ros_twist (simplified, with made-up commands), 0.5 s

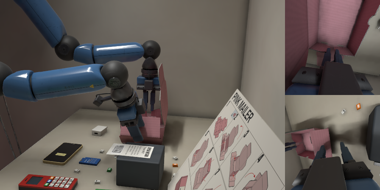R 593 -76 878, 28 44 -85, 1 -89 -46, 50. L 611 217 870, 0 -2 -100, -100 5 0, 15. Base. Camera 663 -1057 1233, -6 97 -24, 100 7 3

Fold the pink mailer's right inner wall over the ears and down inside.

right_twist: {linear: {x: 0.018, y: 0.138, z: 0.003}, angular: {x: 0.17, y: -0.33, z: -0.06}}
right_gripper: {position: 0.050}
left_twist: {linear: {x: 0.001, y: -0.002, z: -0.008}, angular: {x: -0.01, y: 0.00, z: -0.02}}
left_gripper: {position: 0.015}
cmd_vel: {linear: {x: 0.000, y: 0.000}, angular: {z: 0.000}}
